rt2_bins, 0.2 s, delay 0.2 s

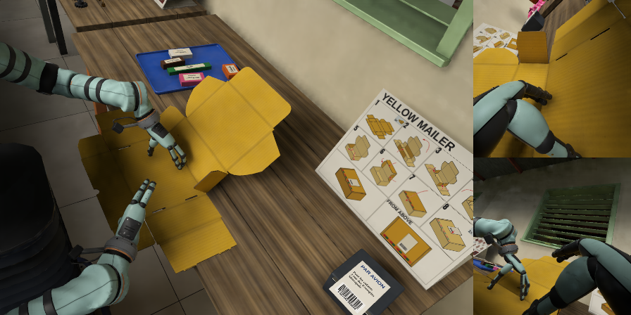R 352 -147 100, 43 77 -46, 57 17 81, 81, tips 12 -11 103, 18 88 104, 4 90 105. L 484 31 12, 2 -3 -100, -60 80 -3, 81, tips 13 11 103, 18 -89 104, 3 -89 105. Base. Camera 226 -663 776, 42 57 -70, 87 -49 12

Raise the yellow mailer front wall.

0 105 140 117 122 102 137 0 128 128 128 128 128 128 128 128 128 128 128 128 128 128 128 0 128 128 128 128 128 128 128 127 128 128 128 128
